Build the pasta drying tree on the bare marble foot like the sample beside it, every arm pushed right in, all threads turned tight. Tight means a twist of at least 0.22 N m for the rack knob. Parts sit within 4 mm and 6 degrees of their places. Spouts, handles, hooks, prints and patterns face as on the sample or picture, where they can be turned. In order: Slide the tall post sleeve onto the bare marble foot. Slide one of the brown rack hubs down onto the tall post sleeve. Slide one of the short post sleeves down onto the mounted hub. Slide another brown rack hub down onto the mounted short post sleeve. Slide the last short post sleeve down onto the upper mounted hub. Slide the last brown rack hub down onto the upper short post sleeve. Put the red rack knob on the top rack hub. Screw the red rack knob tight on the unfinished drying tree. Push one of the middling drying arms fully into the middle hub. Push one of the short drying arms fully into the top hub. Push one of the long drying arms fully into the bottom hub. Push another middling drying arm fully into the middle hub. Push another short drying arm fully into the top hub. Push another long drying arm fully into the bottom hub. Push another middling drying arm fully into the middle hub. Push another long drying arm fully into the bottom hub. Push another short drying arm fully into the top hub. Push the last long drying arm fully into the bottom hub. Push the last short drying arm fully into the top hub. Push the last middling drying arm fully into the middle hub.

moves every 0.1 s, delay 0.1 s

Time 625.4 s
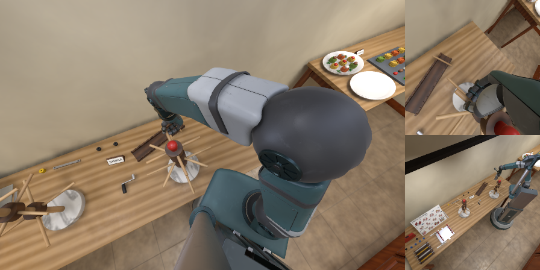C565 R458637319446580474572560535006t516537624i524558625m506558626e524534266

R500500497500499500500
R505503498500507500500
R503500498500501500500
R499497497499493499500
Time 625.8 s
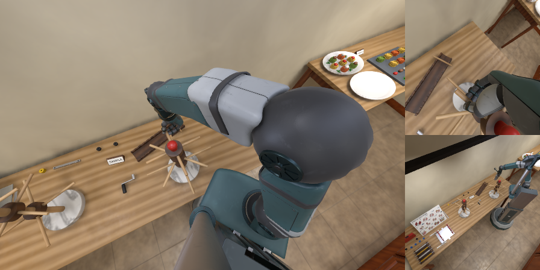C565 R459637319446580474571560535006t516537624i524558625m506558626e524534266

R501499497499499499500
R504503498500507500500
R502501497500502500500
R499497497500493500500
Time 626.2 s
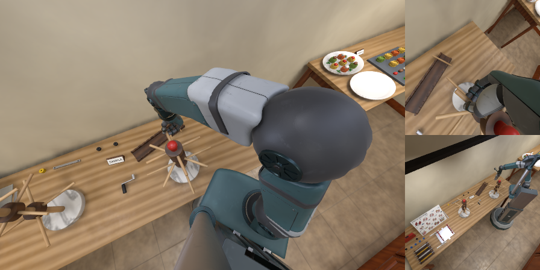C565 R458637319446580473571560536006t516537624i524558625m506558626e524534266

R501499497500498500500
R504502498500507500500
R504501498500504500500
R501500497500498500500
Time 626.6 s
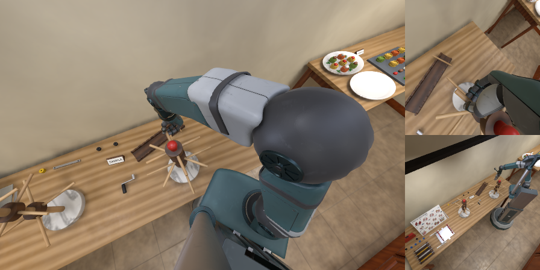C565 R459637319446580474572560535006t516537624i524558625m506558626e524534266

R500499497t499522491i498488496m499487493
hold
hold
hold
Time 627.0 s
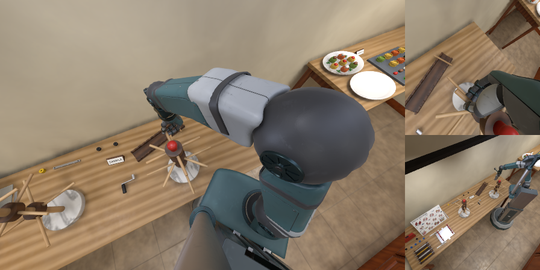C565 R458637319446580473571560537006t516537624i524558625m506558625e524534265

R500499497500497499500
R500499497500496499500
R503501498500502500500
R505502498500508500500
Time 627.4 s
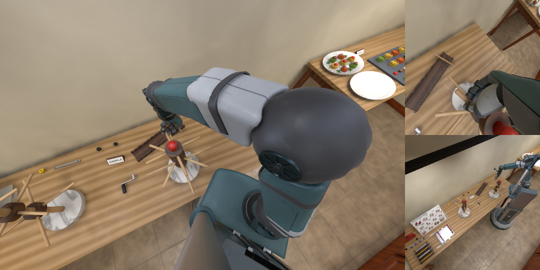C565 R458637319447580471570560539006t516537624i524558625m506558625e524534265

R502499497500501500500
R499497497499492499500
R501500497499498499500
R505503498500507500500
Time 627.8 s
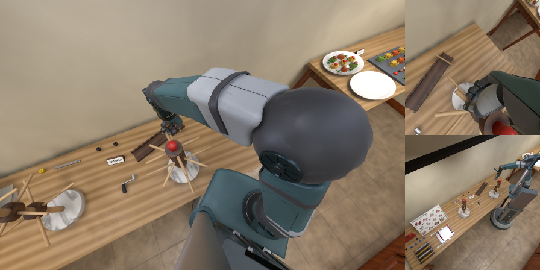C565 R458636318448580470570560539006t515537624i524557625m506558625e524534265

R503500498500502500500
R499497497500493500500
R501500497500498500500
R505502498500507500500
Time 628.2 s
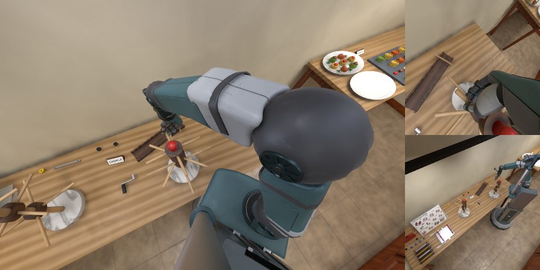C565 R458636318447580471570560539006t515537624i524557625m506558625e524534265

R503500498500502500500
R499498497499493499500
R501500497499498499500
R504502498500507500500
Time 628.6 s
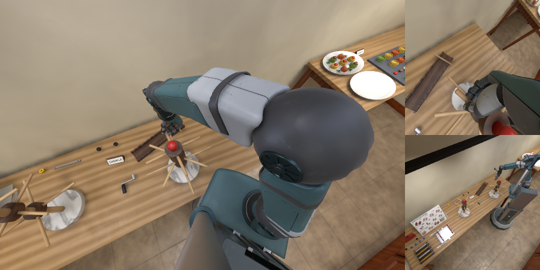C565 R458636318448580470570560539006t515537624i524557625m506558625e524534265

R503500498500502500500
R500497497500493500500
R501500497500498500500
R504502498500507500500
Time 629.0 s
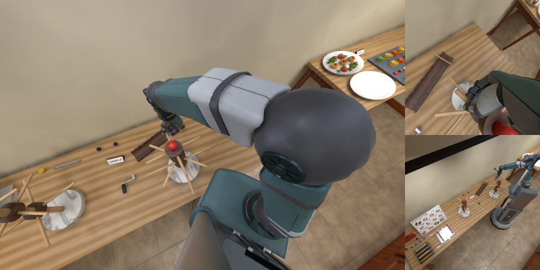C565 R458636318447580471570560539006t515537624i524557625m506558625e524534265

R503500498500502499500
R499498497499493499500
R501500497500498500500
R505502498500506500500
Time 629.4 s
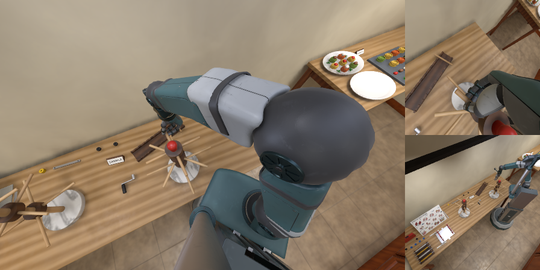C565 R458636318447580471570560539006t515537624i524557625m506558625e524534265

R503500498500501500500
R499498497500494500500
R501500497500499499500
R504502498499506499500
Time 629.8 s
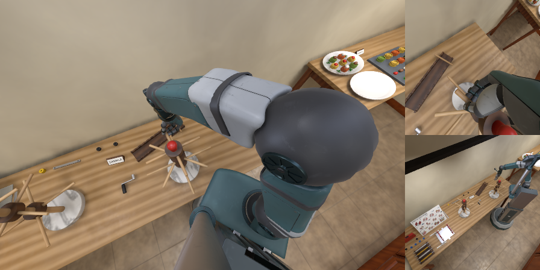C565 R458636318447580472570560538006t515537624i524557625m506558625e524534265

R503501498500501500500
R500498497500494500500
R501499497500499500500
R504502498500506499500
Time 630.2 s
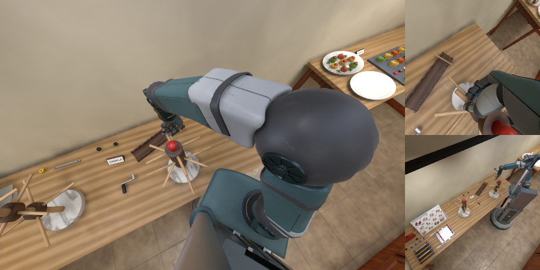C565 R458636318447580472570560538006t515537624i524557625m506558625e524534265

R503501498499501499500
R499498497500494500500
R501500497500499500500
R505502498500506500500
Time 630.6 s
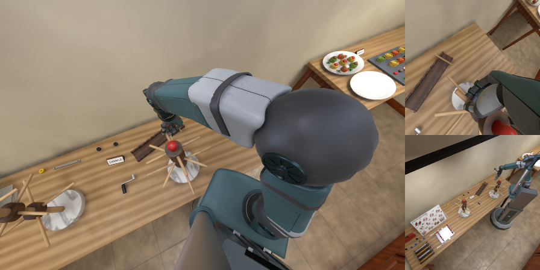C565 R458636318447580471570560539006t515537624i524557625m506558625e524534265

R503500498500501499500
R499498497499494499500t500524490m499488494
R501500498500499500500
R504502498500506500500
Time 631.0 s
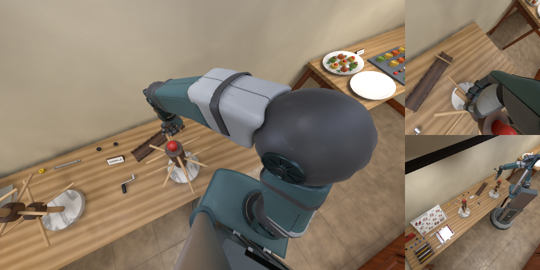C565 R458636318447580471570560538006t515537624i524557625m506558625e524534265

R502500498500501500500
R499498497500494500500
R501499498500499500500
R505502499500506499500
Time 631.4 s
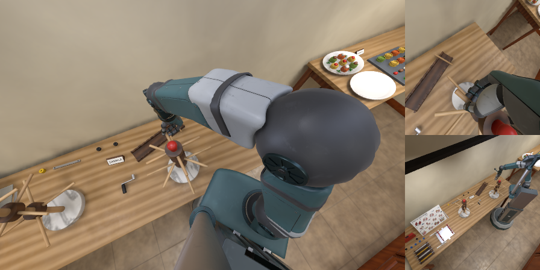C565 R458636317447580471570560539006t515537624i524557625m506558625e524534265

R503501498499501499500
R499498497500494500500
R500499497500498500500
R504501498500505500500
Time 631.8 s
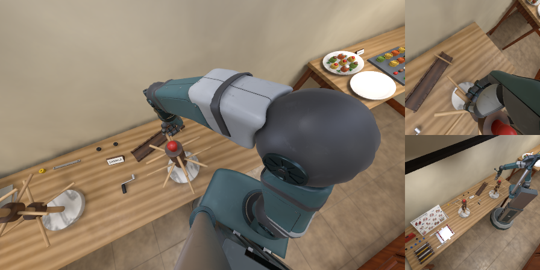C565 R458636317447580471570560539006t515537624i524557625m506558625e524534265

hold
R501500498500499500500
hold
hold
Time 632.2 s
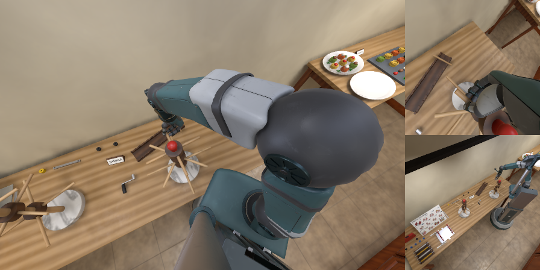C565 R459637318446580473571560537006t515537624i524557625m506558625e525533264

R501500498499499499500
hold
R501500498500500500500
hold
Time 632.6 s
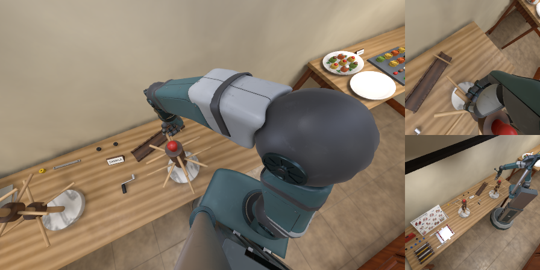C565 R459637317447580472571560537006t515537624i524557625m506558625e524534265

hold
R501499498500498500500
R501499498500497500500
R503501498500502500500
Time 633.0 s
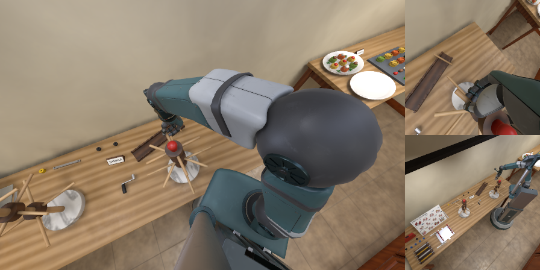C565 R459636317447580471570560539006t515537624i524557625m506558625e525533265

R505502499500506499500
R503500498499501499500
R499498497500494500500
R501500497500498500500i497488495
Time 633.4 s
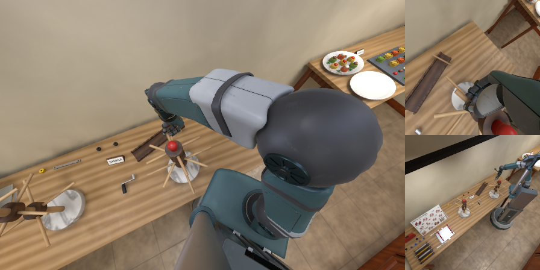C565 R459637317447580472571560537006t515537624i524557625m506558625e525533265

R504502498500506500500
R503500498500501500500
R500498497500494500500
R501500498499499499500
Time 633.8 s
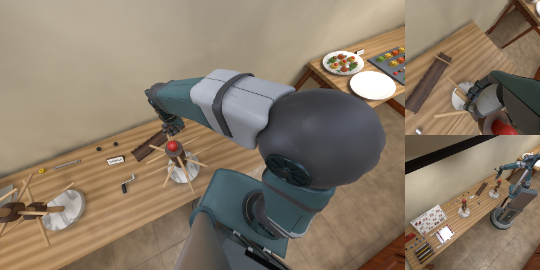C565 R459637317446580472570560538006t515537624i523558625m506558625e525533264

R504502498499506499500
R502500498500501500500
R500498497500494500500
R501499497500499500500
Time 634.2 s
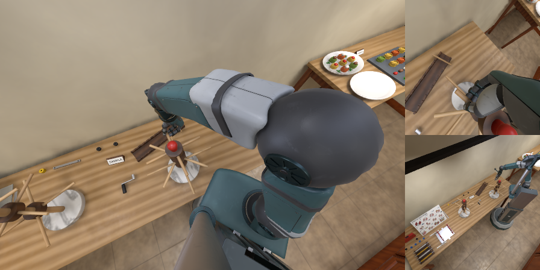C565 R459637317447580472570560537006t515537624i523557625m506558625e525533265

R504502498500506500500
R502500498500501500500
R499498497500494499500
R501500498499499499500
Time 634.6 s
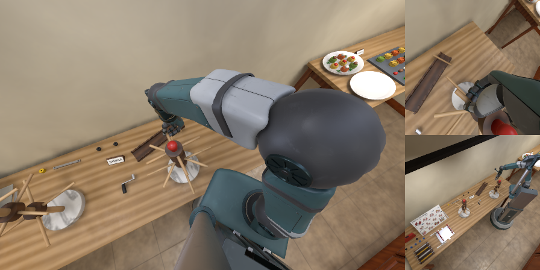C565 R459636317446580472570560537006t515537624i523557625m506558625e525533264

R504502498500506500500
R503500498500501500500
R500498497500494500500
R501500498500499500500
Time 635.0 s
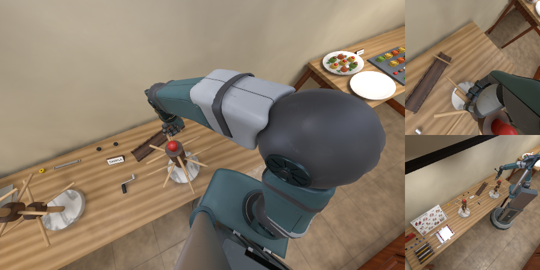C565 R459637317447580472570560537006t515537624i523557625m506558625e525533264

R504502498500506500500
R502500498500501499500
R499498497499494499500
R501500498500499500500
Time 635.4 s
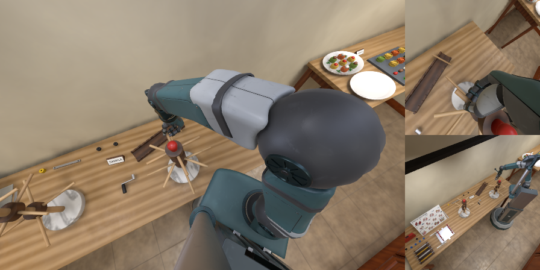C565 R459637317447580472571560537006t515537624i523557625m506558625e525533264

R504502498500505500500
R503500498500501500500
R500498497500494500500
R501499498500499500500
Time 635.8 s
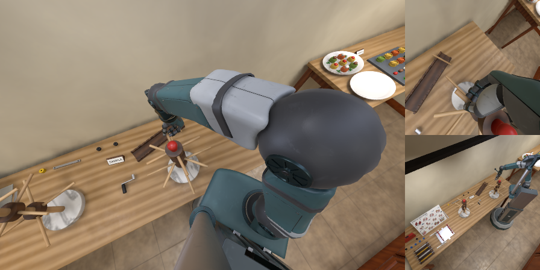C565 R459637317446580472570560537006t515537624i523558625m506558625e525533264

R504502498500506499500
R503500498500501499500
R500498497500494500500
R501500497500499500500
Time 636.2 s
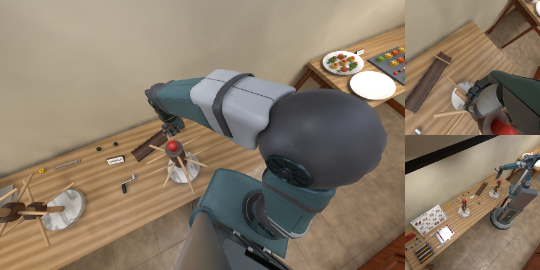C565 R459637317447580472570560538006t515537624i523558625m506558625e525533264

R504502498500506500500
R503500498500501499500
R500498497499494499500
R501500498500499500500
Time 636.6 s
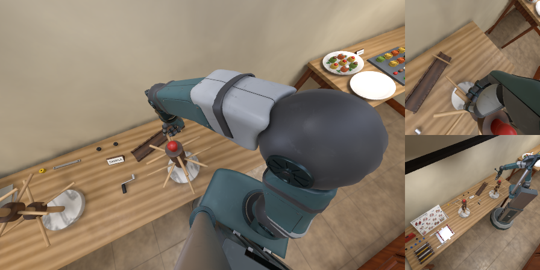C565 R459637317447580472570560537006t515537624i523557625m506558625e525533264

R504502498500506500500
R502500498500501500500
R500498498500494500500
R501500498500499500500
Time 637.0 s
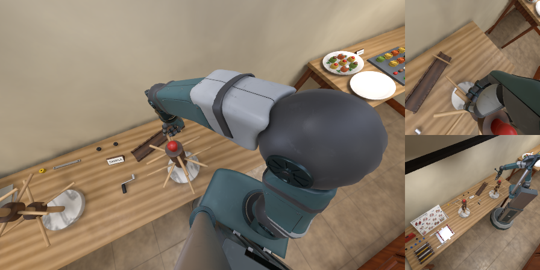C565 R459637317447580472570560538006t515537624i523557625m506558625e525533264

R504502498500505499500
R502500498499501499500m500489495
R500498497500495500500
R501499498500498500500
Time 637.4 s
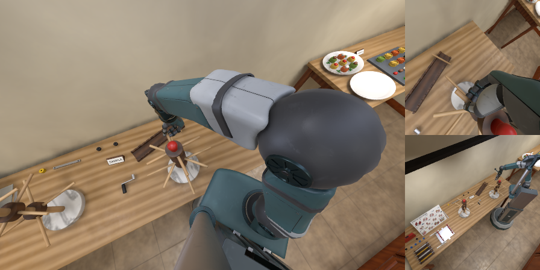C565 R459637317447580472571560537006t515537624i523557625m507558625e525533264

R504501498500505500500
R503501499500504500500
R501500499500499500500
hold
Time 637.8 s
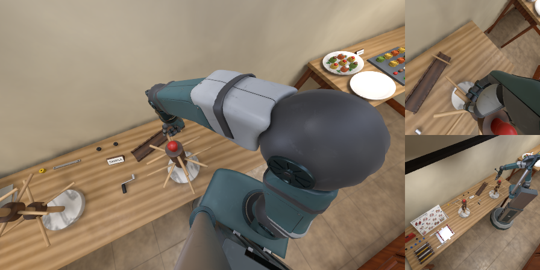C565 R460637317446580473571560536006t515537624i523557625m508558625e525533264

R501500498500499500500
hold
hold
R501499498500498500500
R500499498500497500500
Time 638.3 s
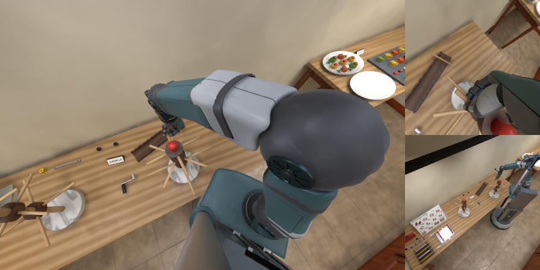C565 R459637317446580473571560537006t515537624i523557625m508558625e525533264

R502501498500501499500
R504502499500505500500
R502501498500500500500
R499498497500494500500
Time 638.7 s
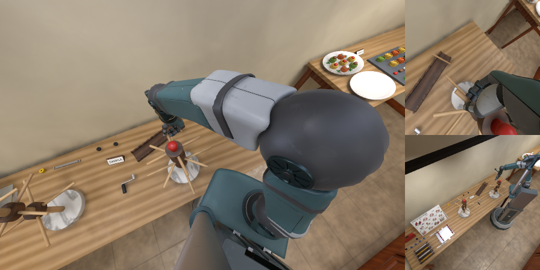C565 R460637317446580473571560536006t515537624i523557625m508558625e525533264

R501500498500499500500
R504502499500506500500
R503500498500501499500
R500498498499494499500
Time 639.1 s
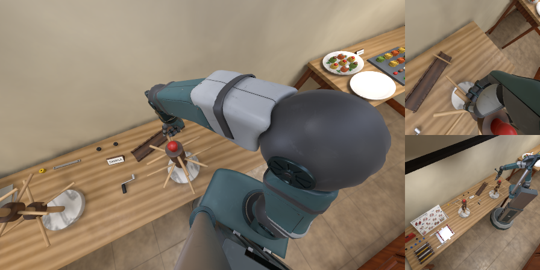C565 R460637316446580473571560536006t515537624i523557625m508558625e525533264

R501500498500499500500
R504502499500506500500
R502500498500501500500
R499498498500494500500
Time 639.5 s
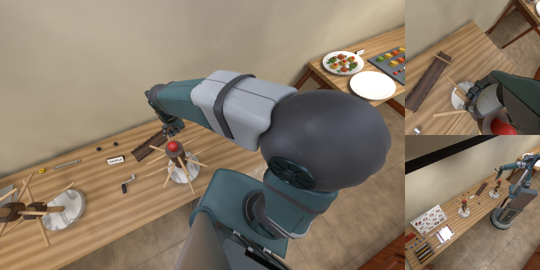C565 R460637316446580473571560536006t515537624i523557625m508558625e525533264

R501500499500498500500
R504502499500505500500
R503501499
R501500499500499500500
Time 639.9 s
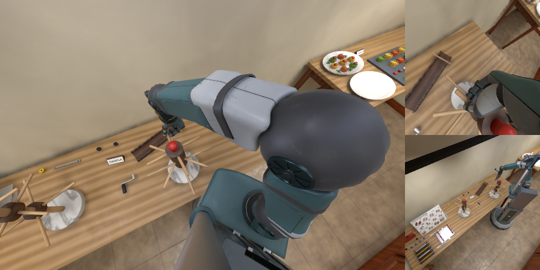C565 R460637316446580473571560536006t515537624i523557625m508558625e525533264

hold
hold
R500499498500498500500
R500498498500497500500t501524490
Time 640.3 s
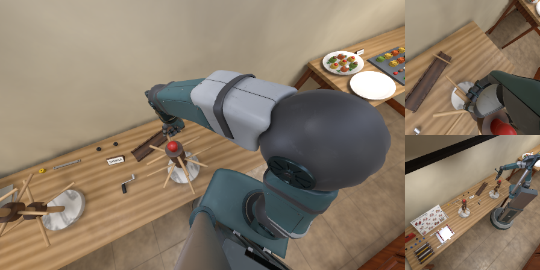C565 R460637316446580472571560537006t515537624i523557625m508558625e525533264

R503500498500501500500
R505502498500505500500
R502500498500501499500
R499498498499494499500
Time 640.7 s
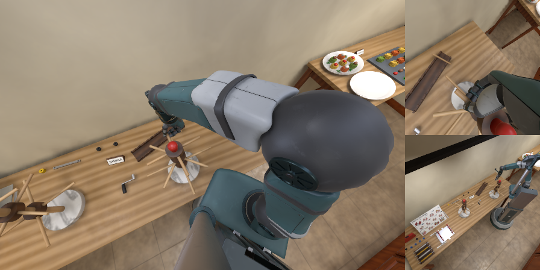C565 R460637316446580473571560536006t516536624i523557625m508558625e526533264

R501499498500499500500
R504501499500506500500
R503500498500501500500
R500499498500494500500
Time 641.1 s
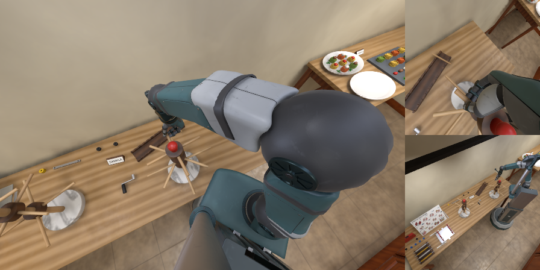C565 R460637316446580473571560536006t516536624i523557625m508558625e525533264

R501500499500499500500
R504501499500506500500
R502500498500501500500
R499498498500494500500
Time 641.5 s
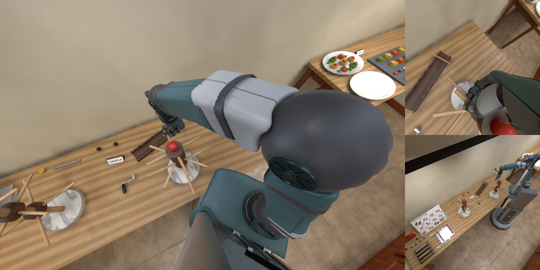C565 R460637316446580473571560536006t516536624i523557625m508558625e525533264

R501499499500498500500
R504501499500505500500
R503501499
R501500499500499500500
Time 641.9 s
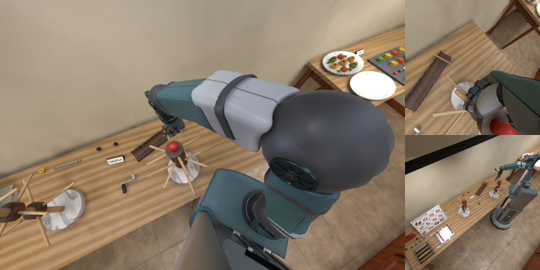C565 R460637316446580473571560537006t516536624i523557625m508558625e526533264

hold
hold
R500499498500498499500
R500499498500497499500
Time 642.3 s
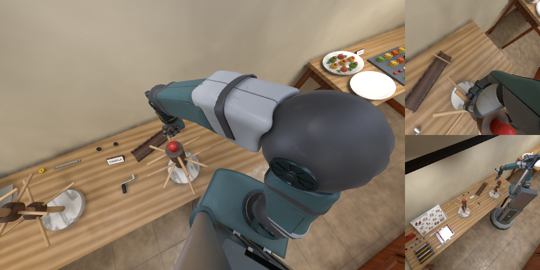C565 R460637316446580472571560537006t516537624i523557625m508558625e525533264

R502500499500501500500
R504501499500505500500i498489496
R502500499500500500500
R499499498500494500500
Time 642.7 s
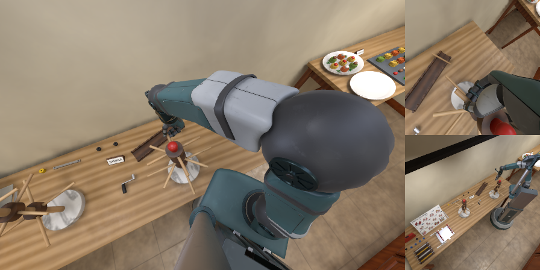C565 R460637316446580473571560536006t516536624i523557625m508558625e526533264

R501500499500499500500
R503501499500506500500
R501500499500501500500
R499498499500494500500
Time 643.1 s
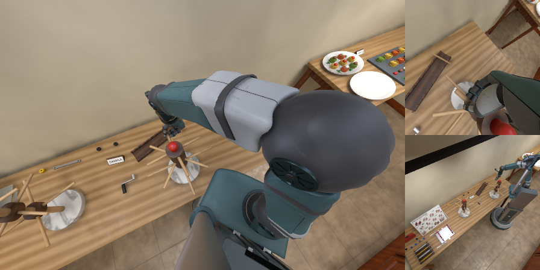C565 R460637316446580473571560536006t516537624i523558625m508558625e526533264

R501500499500499500500
R503501500500506500500
R501500499500501500500
R499498499500494500500
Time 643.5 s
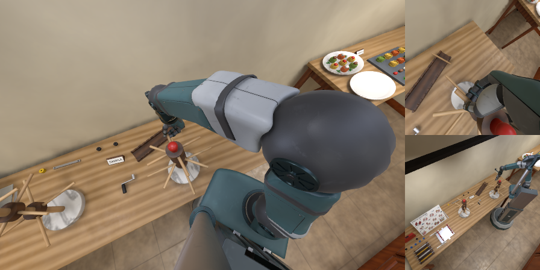C565 R460637316446580473571560536006t516537624i523558625m508558625e526533264

R500499499500498500500
R503501500500505500500
hold
R501500499500499500500
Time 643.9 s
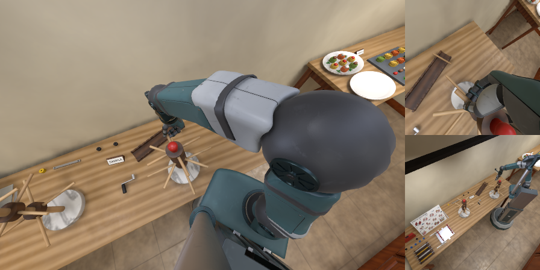C565 R460637316446580473571560537006t516537624i523558625m508558625e526533264

hold
hold
R501499500500501500500
R501500501500503500500t500518493i499492497m498491496
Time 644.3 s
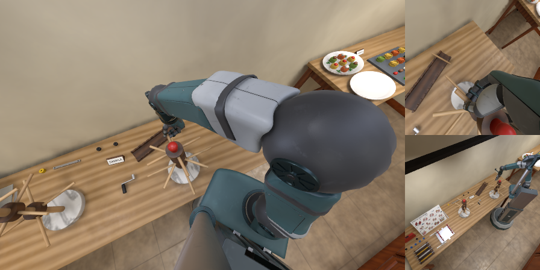C565 R460637316447580472571560537006t516537624i523558625m508558625e526533263

R501500501t500506498i500497499m499497499
Rt500499500i500501500m500501500
Rt500497500i500504500m501503500
Rt500497500i500505500m501504500
